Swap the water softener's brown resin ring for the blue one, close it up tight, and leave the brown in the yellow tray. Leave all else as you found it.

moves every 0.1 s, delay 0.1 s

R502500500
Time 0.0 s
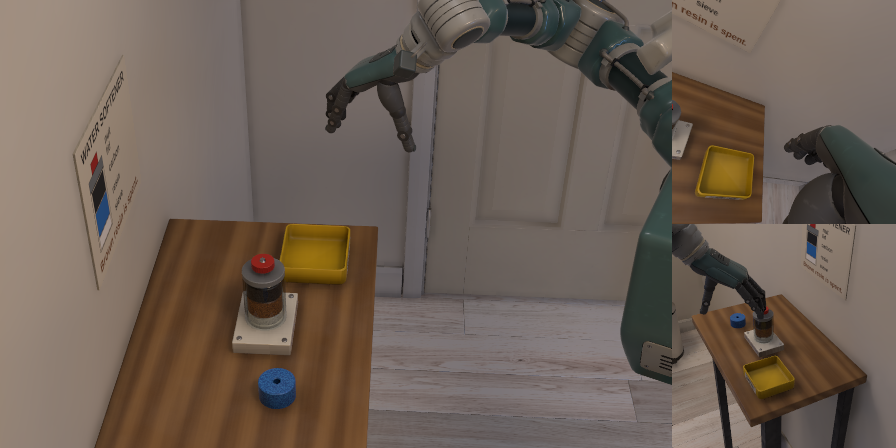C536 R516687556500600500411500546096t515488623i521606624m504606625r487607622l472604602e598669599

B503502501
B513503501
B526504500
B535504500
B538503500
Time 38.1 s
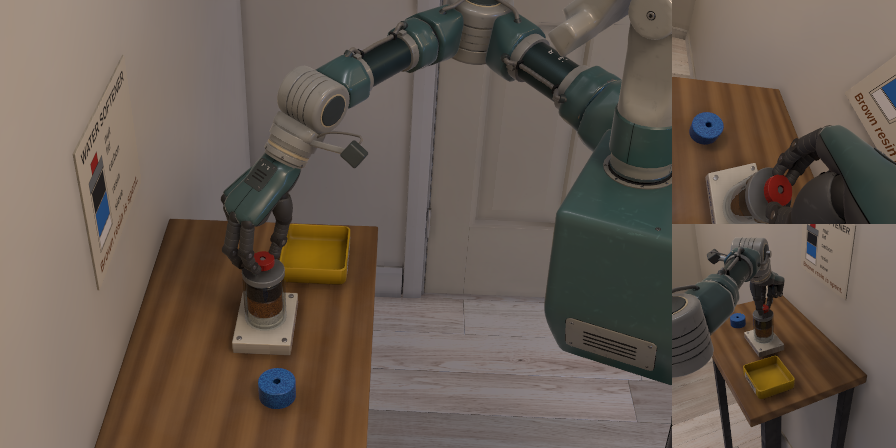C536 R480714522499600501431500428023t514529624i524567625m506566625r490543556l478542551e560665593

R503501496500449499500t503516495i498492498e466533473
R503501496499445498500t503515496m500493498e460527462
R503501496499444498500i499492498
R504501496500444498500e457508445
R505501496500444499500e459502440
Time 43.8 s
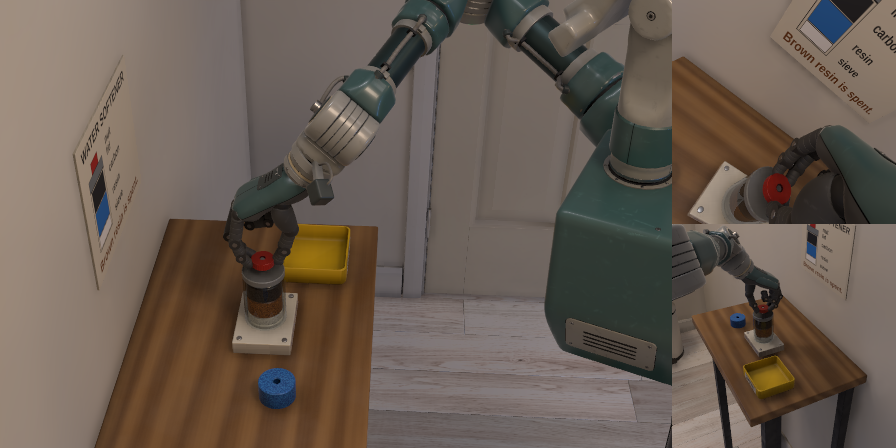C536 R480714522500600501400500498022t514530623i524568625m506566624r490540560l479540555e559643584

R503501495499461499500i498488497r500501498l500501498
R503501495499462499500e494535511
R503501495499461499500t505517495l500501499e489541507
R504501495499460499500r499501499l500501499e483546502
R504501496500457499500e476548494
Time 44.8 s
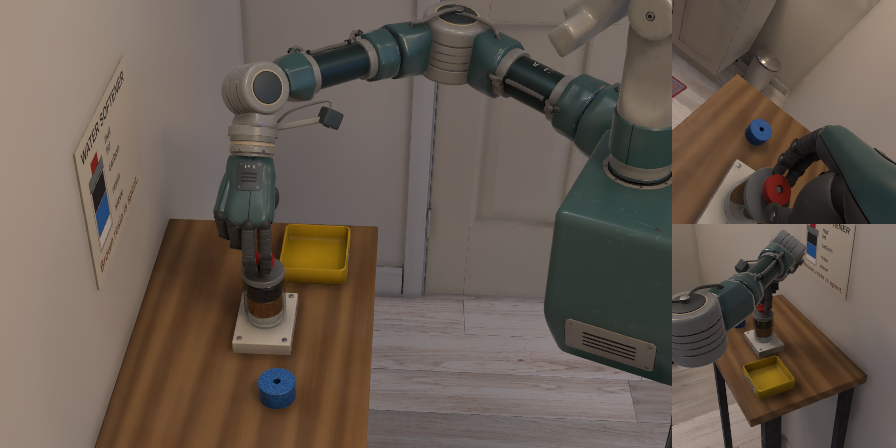C536 R479714521498600501503501400023t514528624i524567625m506565624r490543556l478541551e550669585

R505500497500451498500e462507444
R506499497500458498500
R506498498501467498500
R506496498501476498500
R506496498501485498500
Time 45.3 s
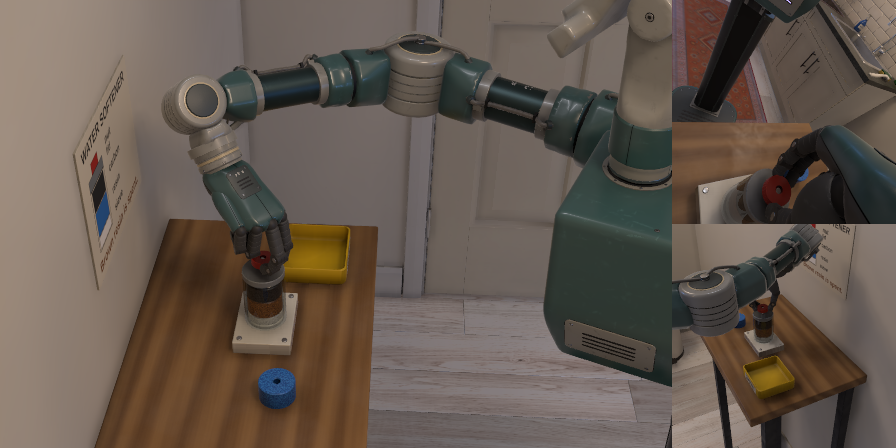C536 R479714521499600500574501432023t514528624i523566625m506564624r490543556l478541551e537671566

hold
R505499499500498499500
hold
hold
R505502498501502499500t502510498i499495499m500497499
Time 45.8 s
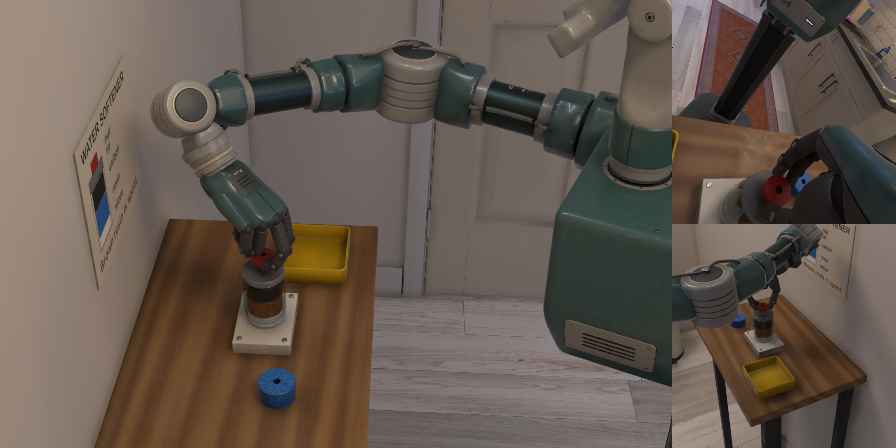C536 R480712521499600500582500443023t514527624i523566625m506564624r490543556l478541551e535670562

R505503498501505499500t499500500i500499500m500499500
R505503499501515499500t500499500i500501500m500501500
R505501499500525499500t500499500i500502500m500502500e504507509
R504501499500537500500t501499500i500503500m500503500e510506521
R503501499500546500500t501499500i500504500m500503500e517503529
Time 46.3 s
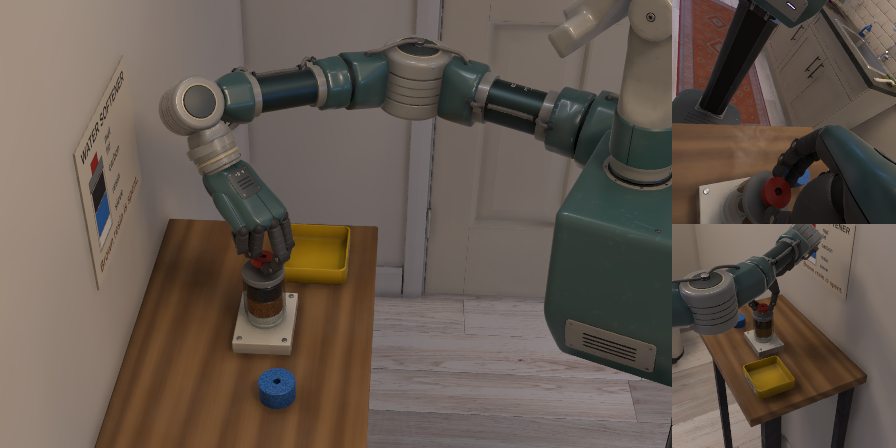C536 R480713521500600500569501428027t513524624i523567625m506565624r490543556l478541551e537671567

R502500499500551500500t501497500i500504500m500505501r500498503l500499501
R502499498500552500500t501497500m500505501r500497504l501498505
R502499497500552500500t501498500i500502500r500498506e525495527
R502500497499551499500m501502500l500499503
R501500497499543500500l500500502e515484511
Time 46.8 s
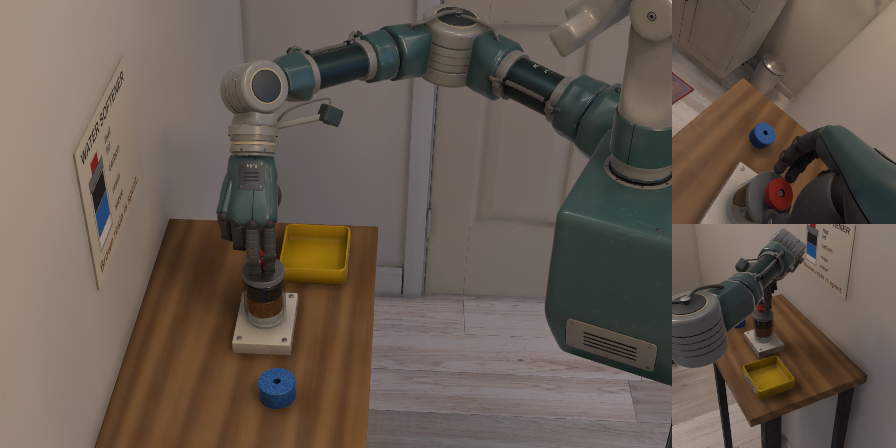C536 R480713521499600501488501401036t515521624i523572625m506571625r490540560l479539555e552668587

R501500498499532500500r500500502l500500502
R501499498500518500500m500501500r500500502
Rr500500502l500500502
R501501498r500500502
R502501498500500500500r500500502
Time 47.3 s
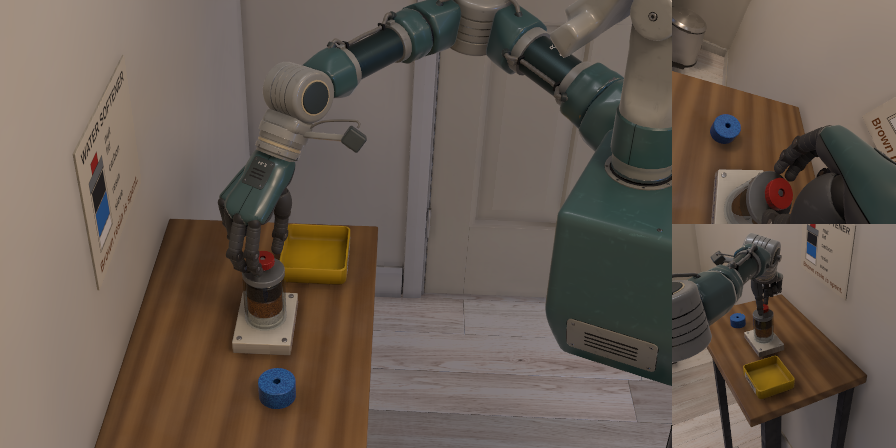C536 R480713521500600500443500418037t515521624i523573625m506573625r490540564l478539558e559659592

Rl501500501
Rt500503500i500498500m500498500
Rt500505500i500496500m500495500
R501501498501499500500t500505500i500496500
R501501498501498500500t500505500i500496500m500495500
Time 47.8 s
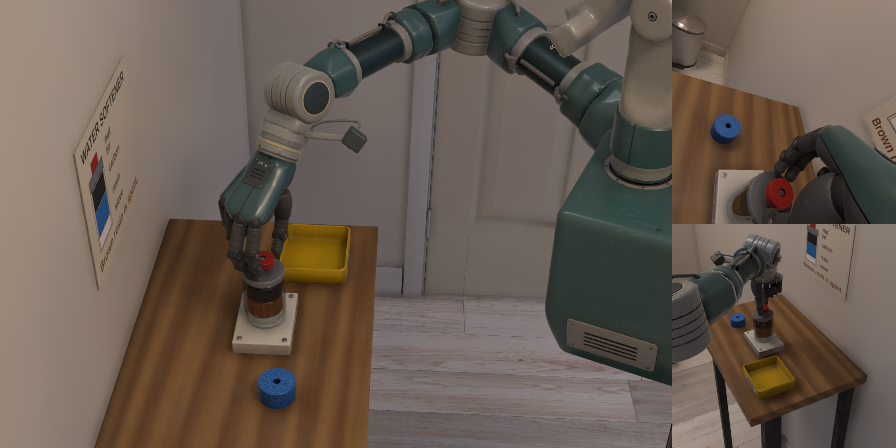C536 R480713521500600500443500418033t515523624i523571625m506571625r490540566l479539559e560659592

R501501498500497500500t500504500i500496500m500501500
R501500498500494500500t501512497i500495499m500495498r500500499l500500499
R501500498500490500500t503528489i499488496m499487494r500500497l500500498
R501500498500481500500t504538482i498482493m499480491l500500497
R500500498500472500500t502533485i498485495m499482493r500500497
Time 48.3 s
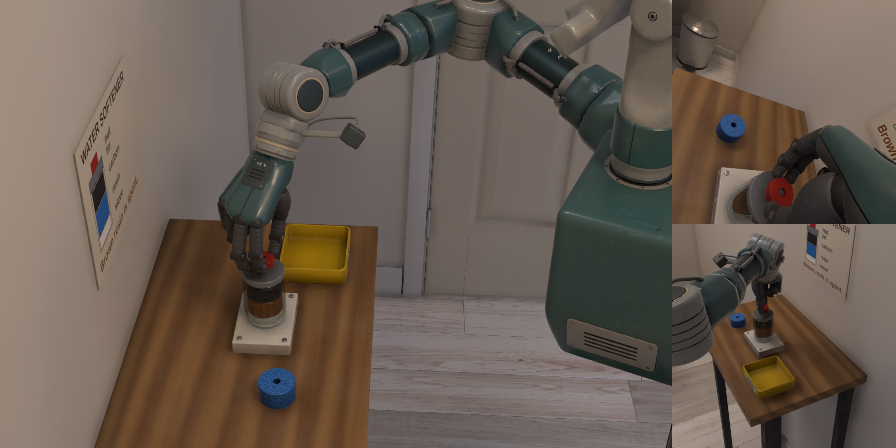C536 R480713521500600500451500413022t516529624i524565625m506568625r490540565l479539559e558662592

R500500497500465500500t501531486i497485495m500481493r500500497l501501498e471523477
R501500497500462500500t497529488m500483494r500500497l501501498
R502500497500460500500t493525490i498487496m501487495r500500497l501501498
R503500498500460500500t488521492i500490497m501491496r500500497l500500498
R501500498500461500500t486516495i500495499m501493498l500500498e465507456
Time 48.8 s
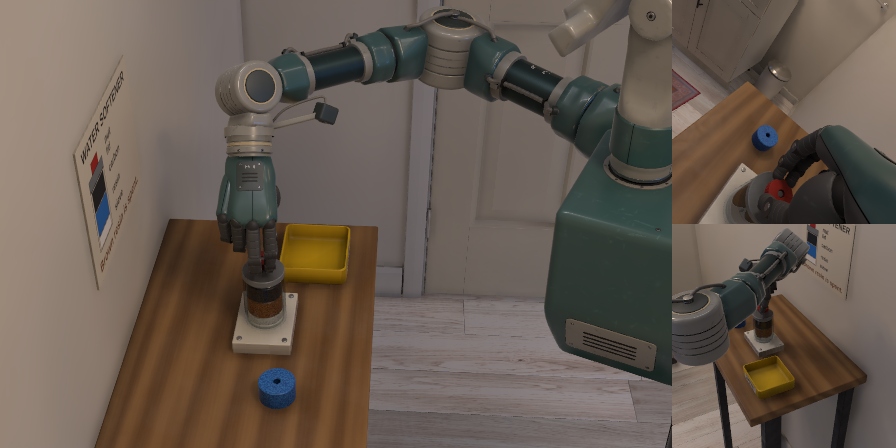C536 R480713521500600500510500401017t525532623i522563624m505564624r490540560l479540555e548670583

R500500498501461500500t484510497i500499500m501495499r500501497l500500498
R498498497501463500500t492506498i500501500m500496499l500501498
R499498496500466500500t492503499i500502501m500497499
R500497495500472500500t491500500i500503501m500497499r499501499
R500496495501480500500t490501500i500500501m500496499r499502500
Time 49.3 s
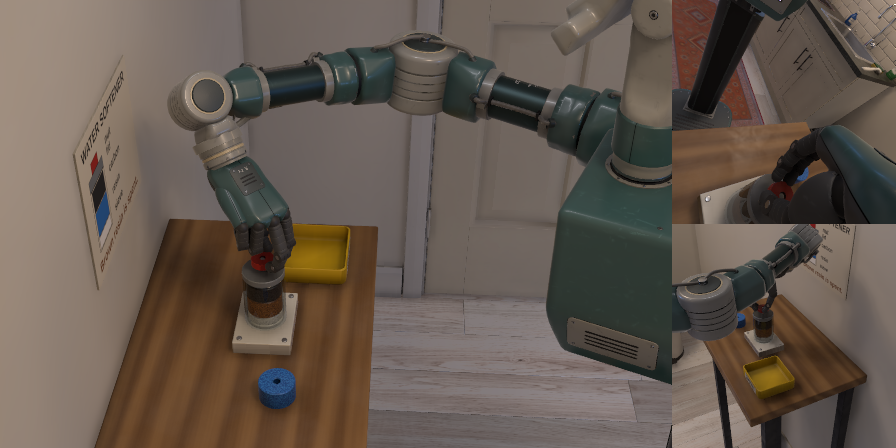C536 R481713522500600500570500429014t526535623i523562624m506566625r490541557l479541552e537671567

R501497495501489500500t490500500
R502501496t491500500i500499500r500500501l500500501
Rt492501500i500501500m500500501r500499502l500499502
Rt494501500r500499503l501499503
R502501497t495500500m500501500l500500502
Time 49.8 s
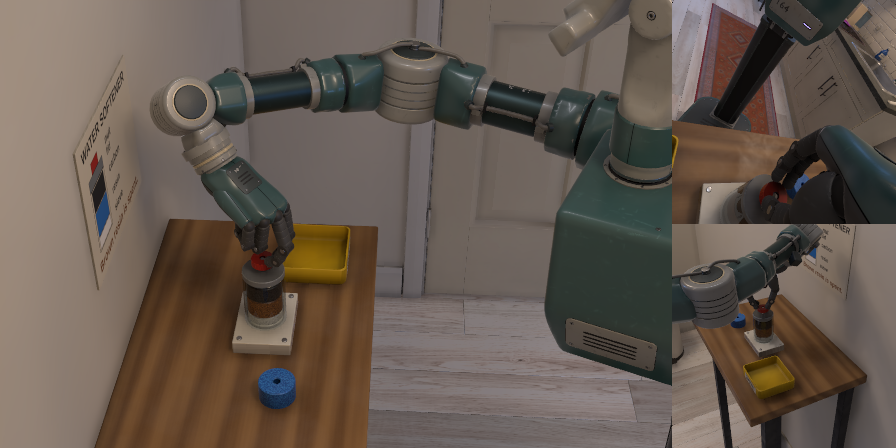C536 R480711521501600500582499443017t520531624i523563625m506562625r490542558l478541552e535670562

R502497497m500501500r500500502l500500502e493498483
R502492498501501501500t497500500r500499504l500500503e494494484
R500485503501505501500t499499500i501501500r500499505l500500503e495492485
R498482508500511500500m500501500r500499505l501498503e497491488
R495489514500520500500r500500502l501499503e499495496
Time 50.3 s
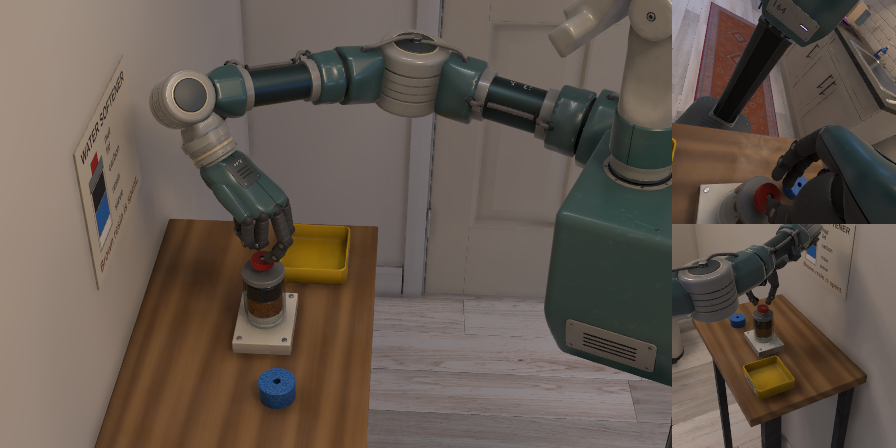C536 R480708521500600500581500441018t516530624i523564625m506564625r490541563l478540557e535667562

R492499519501527501500r500500501e503503505
R492510519501530501500e503512510
R494517516500531500500e504519513
R495522513500531500500
R495524512500531501500
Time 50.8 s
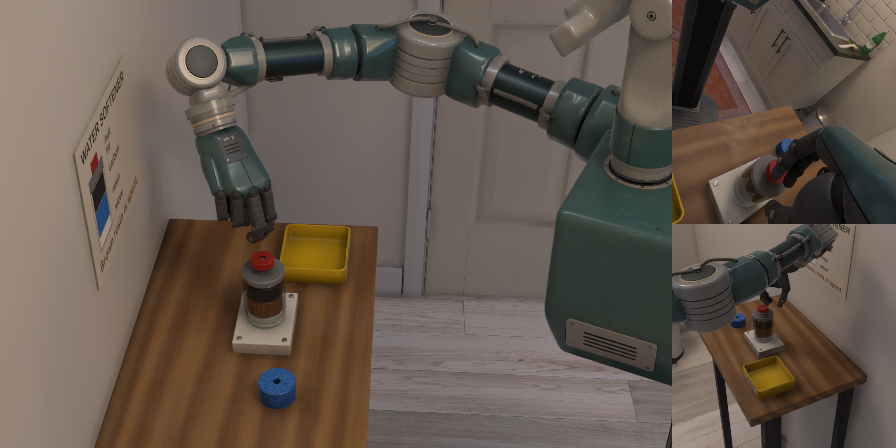C536 R475708530500600500546500411020t516530624i524564625m506564625r490540566l479539560e541666573

R495524511501531501500
R495524511501531501500
R495524511500531500500e508514511
R495524512500531500500e507509509
R494523512500530501500
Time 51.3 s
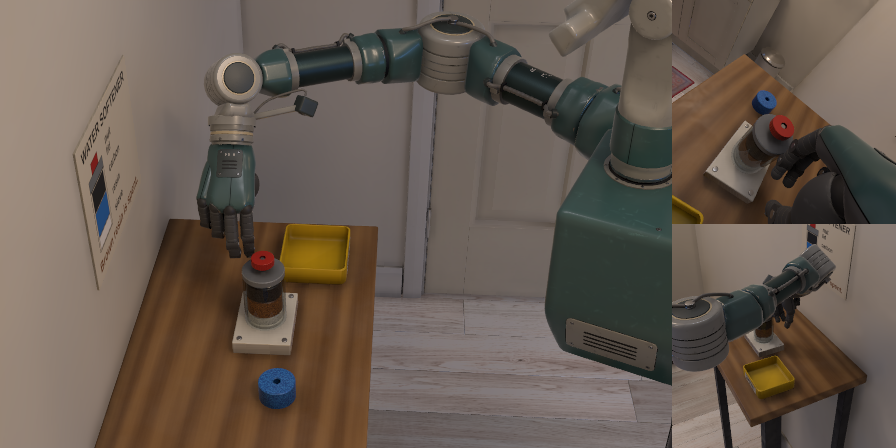C536 R471720537501600500490500400020t516530624i524565625m506564625r490540566l479539560e551672586

R494523511501530501500
R495525511501530501500
R496527509500528501500
R497527506500519500500e494512496
R499526502500510500500e490516493
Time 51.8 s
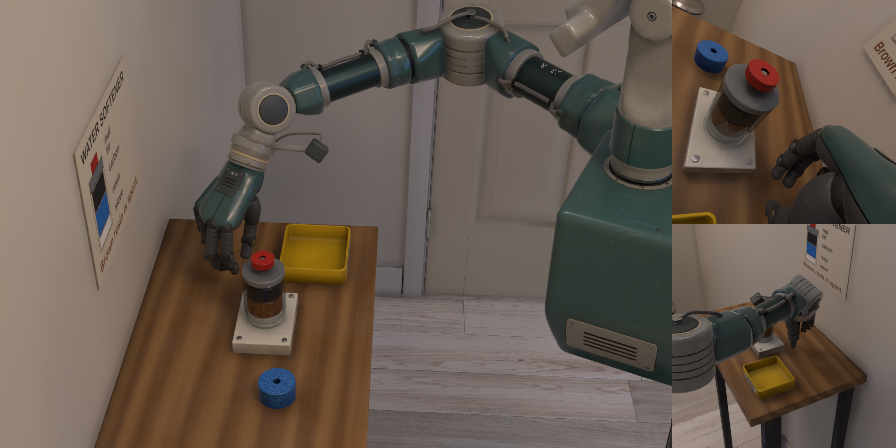C536 R468733544500600500440500420020t516530624i524565625m506564625r490540566l479539560e559673594

R500520499e488517491
R502514498
R502506498
R502502498501500500500
Rt500503500i499499500m500499500
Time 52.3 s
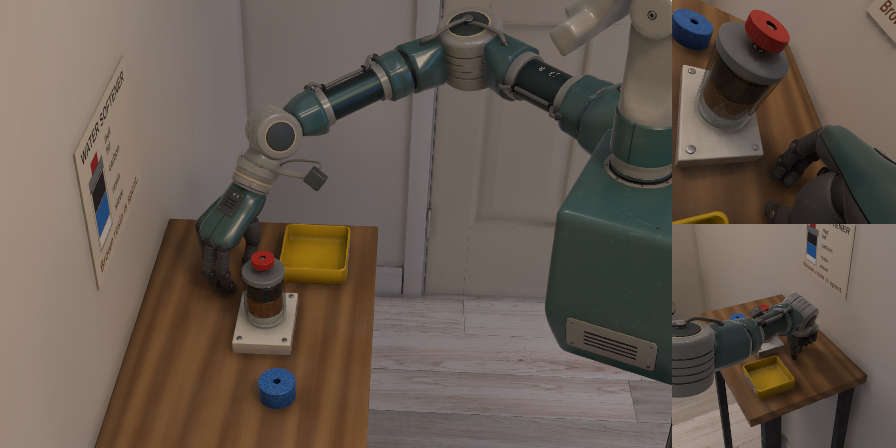C536 R467742545500600500433500426020t515530624i524564625m506564625r490540566l479539560e559675594

Rt500508498i499496499m500496499r500500498l500500498
R502501498t501510498i499495499m500495499
R503497496501503500500t500503499i500500499m500500499
R505491493501507500500t500490502i500508501m500509501r500500501l500500501
R508480487500512500500t499482502i501514501m500514501r500500502
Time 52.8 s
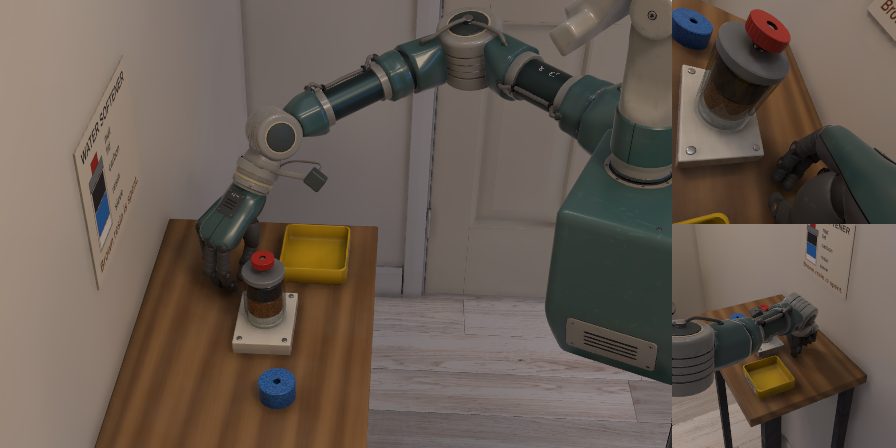C536 R467742545500600500432500427008t516537622i523561624m506561624r490540564l478539558e559674594

R511470481500518500500t499484501m500512501
R513462477501523500500e498457489
R514457474501527500500t500496500i500502500e496448481
R514455472501529500500e496448475
R514455472500529500500e496455472
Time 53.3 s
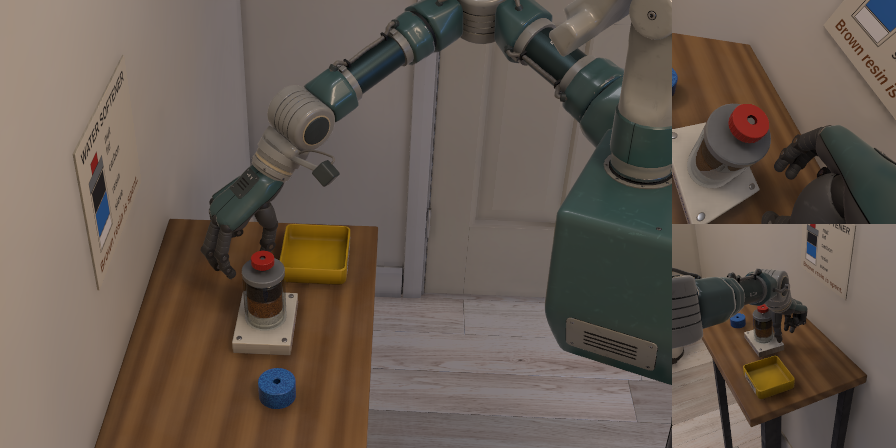C536 R472726536500600501411500453041t515519624i524575625m506575625r490540566l478539559e562651591

R514460475500527500500e497464473
R512467478500523499500e495474475
R511480480500519499500e491485478
R510493481499514500500e488494482
R508509486500508500500
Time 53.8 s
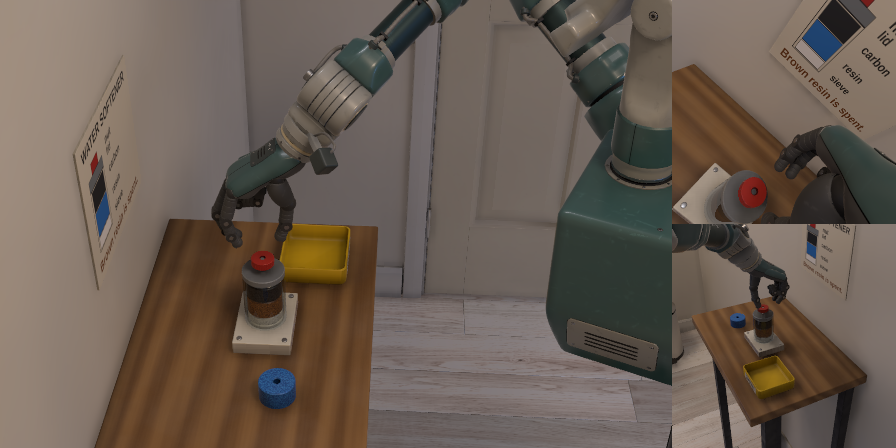C536 R478707525500600501400500496042t515518624i524575625m506576625r490540566l478539559e564628577

R505519492
R503521497500501499500
R501516498
R501509498
hold
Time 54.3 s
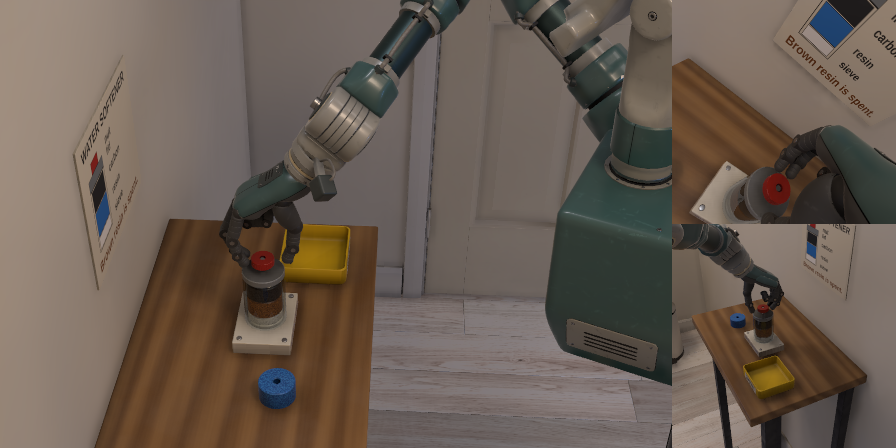C536 R480713521500600500400500504042t515518624i524575625m506576625r490540566l478539559e561628574

hold
hold
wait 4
R499500497t500506500i500495500m500495500
R497499497t500512500i500489500m500489500
Rt500506500i500498500m500497500
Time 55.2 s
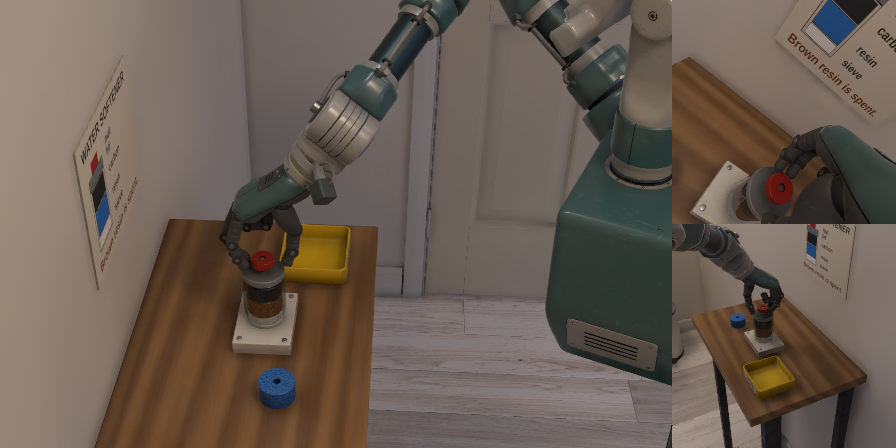C536 R480714521500600500400500504040t515519624i524574625m506575625r490540566l478539559e560629573

Rt502521495i499491498m499491497r500500498l501500498
R502501498500497500500t504535486i498485495m499486493r500500497
R501501498500493500500t506544478i497479493m499480491r500500497l501500497
R500500498500484500500i497481493r500500497e497516512
R500500499500476501500t504543478i497478492m500479491r500500497l501500498
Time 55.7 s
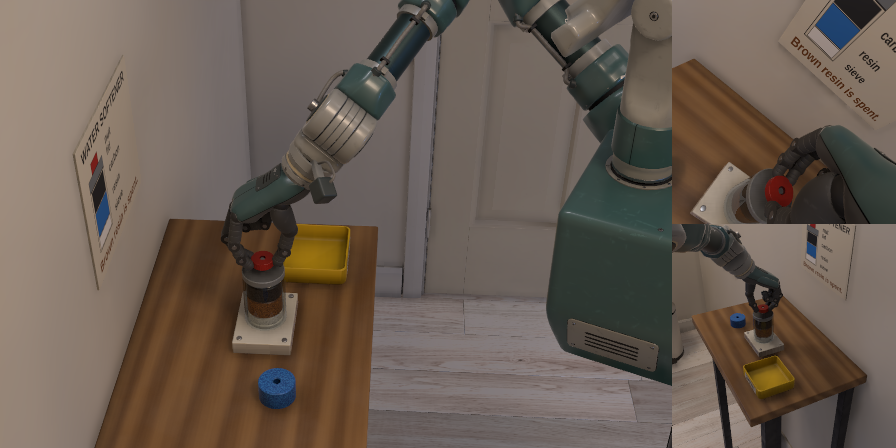C536 R480714521500600500400500499022t516529624i524566624m506566624r490540563l479539557e560630574

R500500498499469501500t503541479m500480492r500500497l501501498
R500500497499465500500t499537482i498481493m500483493r500500497l500501498e494551533
R500499497500465500500t494534485i498484495m500487495l500500498
R501498497500468501500t490529488i498487496m501491496r500501497l500500498
R502496496499474501500t488525491i499489497m501494498l500501498
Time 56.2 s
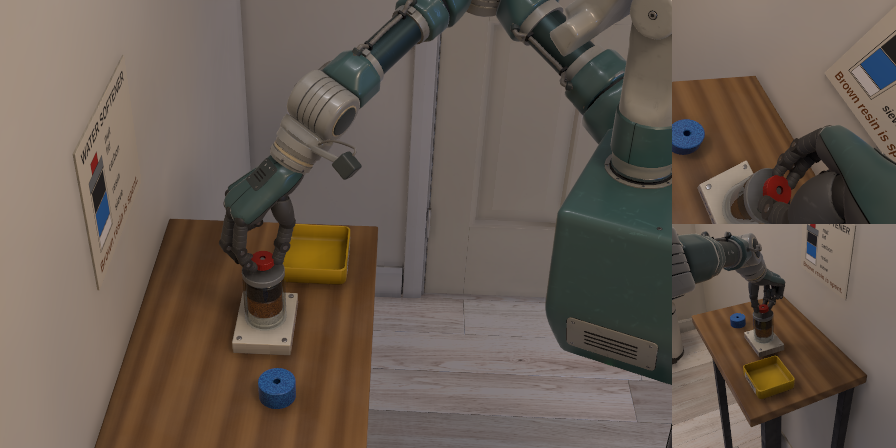C536 R479714522501600501414501449019t525529624i524566625m505562623r490540559l479540554e562643587

R502494495499480501500t485522492i499490497m501496498
R502494495500488500500t483519493m501497499r500501499l500501499
Rt485517494i499492498l500501499
Ri499495499m500491497r499501499
Rt500519494m500488495r499501499
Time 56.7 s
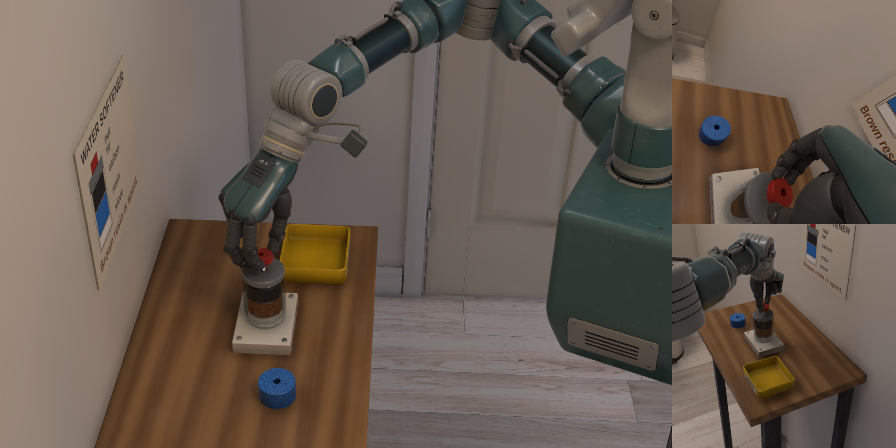C536 R480712521500600500433500426022t511529624i524563624m506568626r490542557l478542551e561652590

R498501499500500501500t501516495i499496499m500490496
Rt500507498i500498499m500496498
Rt499500500i500501500m500501500r501499501
Rt499499500m500502500
Ri500502500m500503500
